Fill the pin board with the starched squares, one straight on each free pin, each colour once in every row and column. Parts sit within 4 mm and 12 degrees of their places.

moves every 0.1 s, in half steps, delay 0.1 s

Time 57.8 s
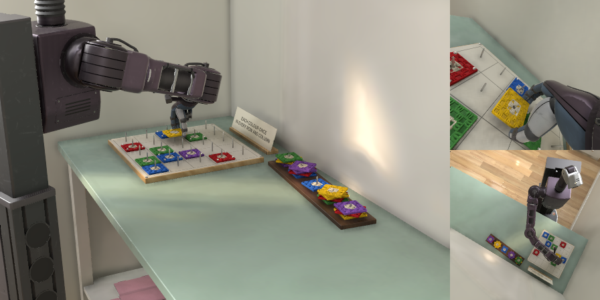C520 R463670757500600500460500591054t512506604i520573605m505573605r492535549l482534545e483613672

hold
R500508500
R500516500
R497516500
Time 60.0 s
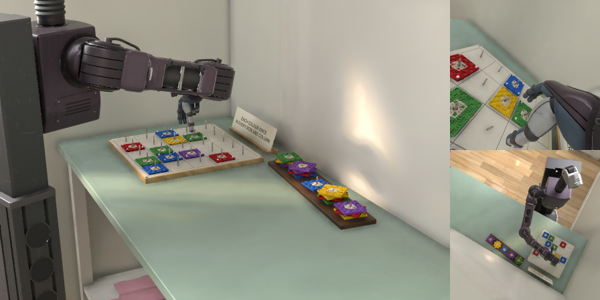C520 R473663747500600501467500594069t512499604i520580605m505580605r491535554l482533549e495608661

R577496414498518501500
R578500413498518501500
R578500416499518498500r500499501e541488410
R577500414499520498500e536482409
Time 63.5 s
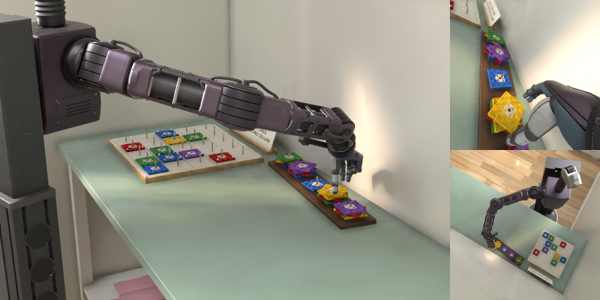C520 R567667643500600500543500590069t512499604i520580605m505580605r491534555l482533550e505602589

hold
hold
R498512501
R498526501
R500524503
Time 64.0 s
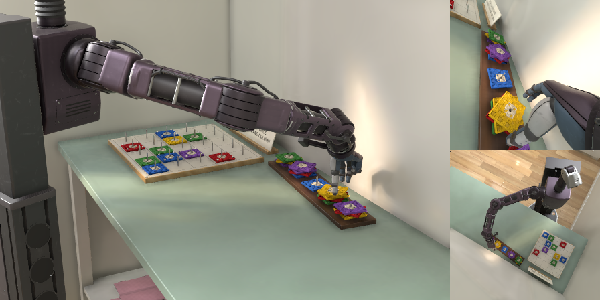C520 R567669644500600500543500590069t512499604i520580605m505580605r491534555l482533550e506603590

R500512500
R498504501
hold
hold
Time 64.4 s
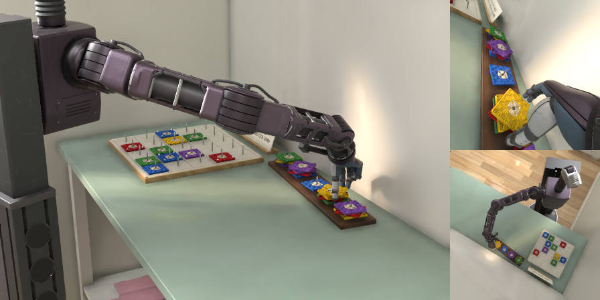C520 R567671644500600500543500590069t512499604i520580605m505580605r491534555l482533550e506604591

hold
Rt500505500i500495500m500495500
hold
Rt500505500i500495500m500495500
Rt500505500i500495500m500495500
Rt500505500i500495500m500495500
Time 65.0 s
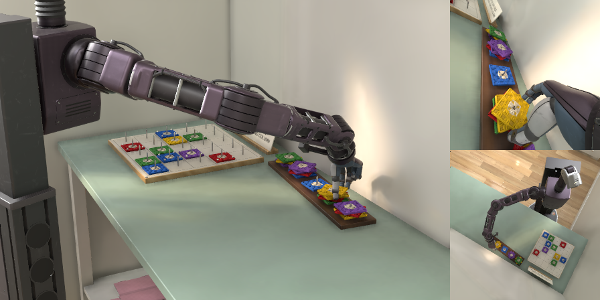C520 R567671644500600500543500590057t512504604i520574605m505574605r491534555l482533550e506604591

Rt500502500i500495500m500495500
Rt500502500i500499500m500499500
Rt500508500i500498500m500498500r500500499l500500499
Rr500500497l501500498
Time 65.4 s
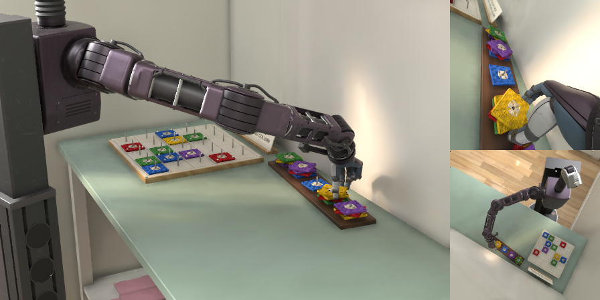C520 R567671644500600500543500590055t512504604i520572605m505572605r491534555l482533550e506604591

Ri500497500
Rm500496499l501500498
Rt501507500r500500498l500500498
Rr500500498
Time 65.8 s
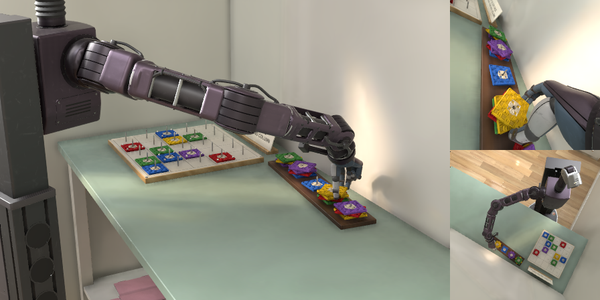C520 R567671644500600500543500590054t512505604i520572605m505572605r491534552l482533547e506604591

R497496500
R497490500m500497500r500501498l500501499
R497482500
R497474502
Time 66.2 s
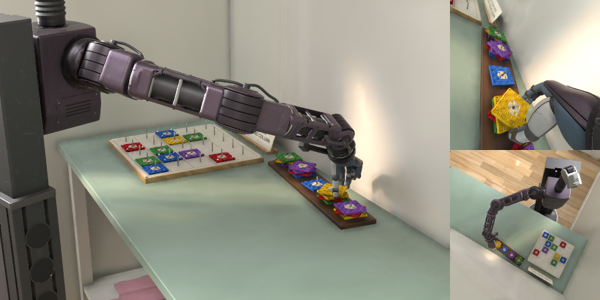C520 R567670644500600500543500590054t513505604i520572605m506573605r491534550l482533546e506603590

R489472508e501480492
R474474518500496500500
R454474535500492500500
R437476549500490500500
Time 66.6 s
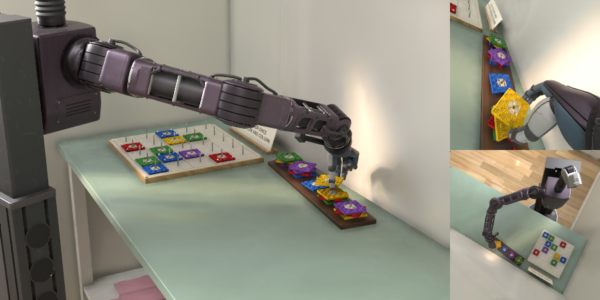C520 R563664647500600500541500591054t513505604i520572605m506573605r492534550l482534546e505599587

R422482560500486500500
R415490567500486500500
R410496571500484500500
R410498571500484500500
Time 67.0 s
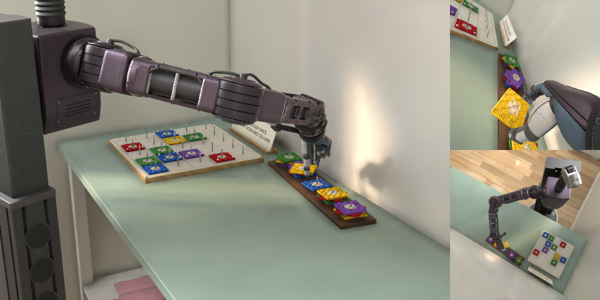C520 R546662661501600500532500595054t513505604i520572605m506573605r492534550l482534546e505598586

R410498571500484500500
R410498571500484500500e511502529
R409500572500484500500e513502535
R409500569500486500500
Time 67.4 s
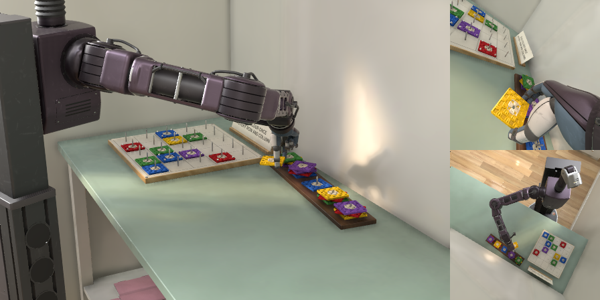C520 R528662676501600500521500598054t513505604i520572605m506573605r492534550l482534546e507598592

R408500570500484500500
R410498571500484500500
R410500571500484500500
R412500569500484500500
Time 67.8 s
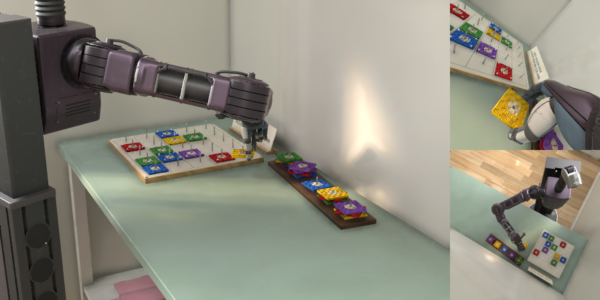C520 R509662691502600499509500600054t513505604i520572605m506573605r492534550l482534546e509602603

R412500569500484500500
R410498571500486500500e501516578
R408498570500486500500e497514583
R409498569500484500500
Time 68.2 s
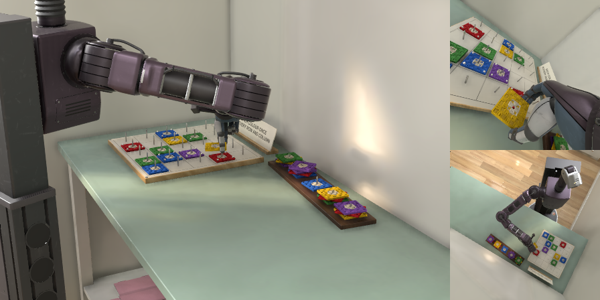C520 R491662706502600499498501600054t513505604i520572605m506573605r492534550l482534546e510606620

R411500568500484500500t499507500l500501499
R412500569502484499500
R412500569502484499500
R408498570502484499500e468508594
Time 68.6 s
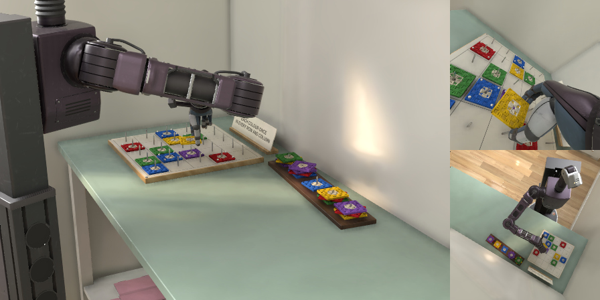C520 R473662720502600500487501599054t512505604i520572605m506573605r491534550l482535545e506610638

R408498570500484500500
R409498569499484498500
R411498568500486500500
R409498569502486499500
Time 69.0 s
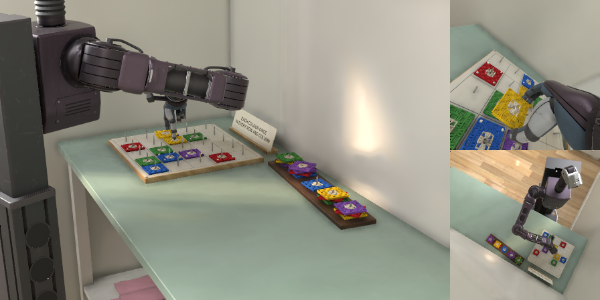C520 R455662735503600499476501597054t512505604i520572605m506573605r491534550l482535545e497611657

R412502569502484499500
R412504569502484499500
R416506564502486499500t501507500r500501500e428498568
R423508557502488499500e429496560
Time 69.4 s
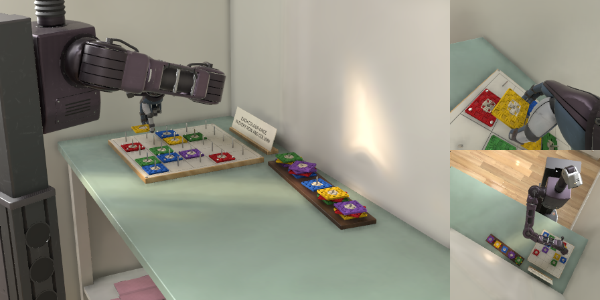C520 R437663750503600500465501594054t512505604i520572605m506573605r491535550l482535545e482612674

R437512547502490499500
R454516535500492500500
R471512521
R484510512
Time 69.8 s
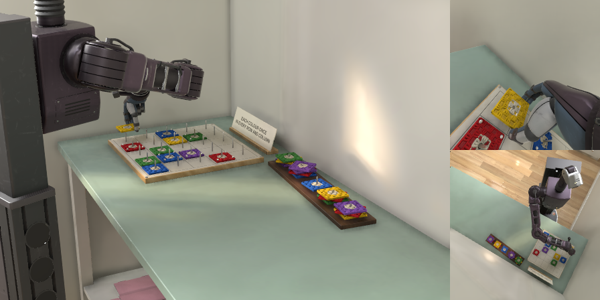C520 R427666758504600500460502592054t512505604i520572605m506573605r492535550l482535545e471613681

R493506505502498499500
hold
R499500498
hold
hold
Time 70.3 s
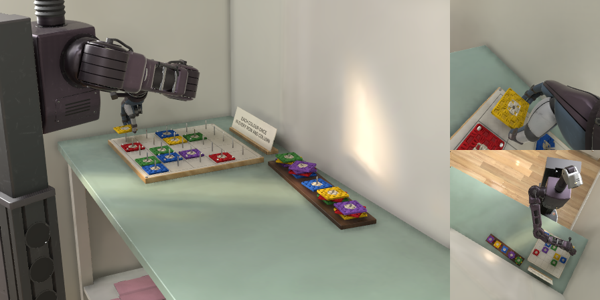C520 R426667759504600500459501591054t512505604i520572605m506573605r492535550l482535545e470613682

hold
R499500498
R500500497
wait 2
R499500498
hold
Rt502507500
R499500498499500506500
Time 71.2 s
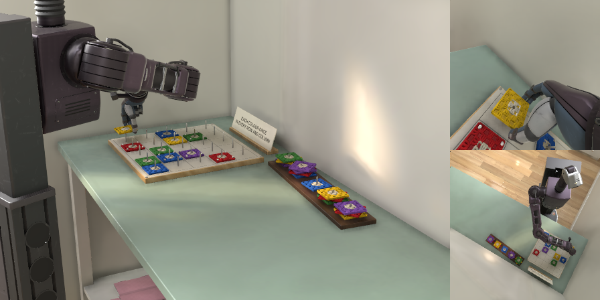C520 R426667758504600500459501591054t513505604i520572605m506573605r492535550l482535545e470613681

R499502498499498508500
R500504500
R499506498
R499508498
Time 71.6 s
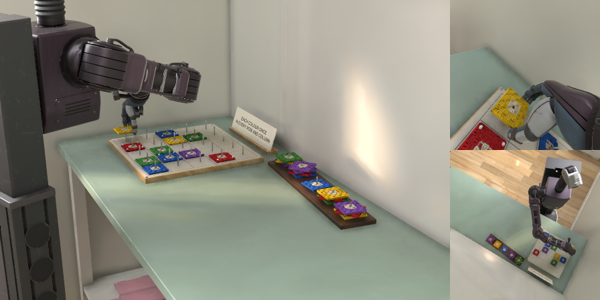C520 R426668758500600500458500591054t514505604i520572605m506572605r492535550l482535545e470614681

R499510498t499507500
R497510500
R497508500
hold
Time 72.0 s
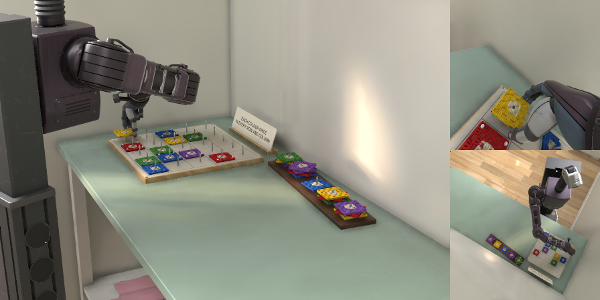C520 R426670758500600500458500591054t513505604i520572605m506573605r492535550l482535545e470615681

R499502498
hold
hold
R500506500
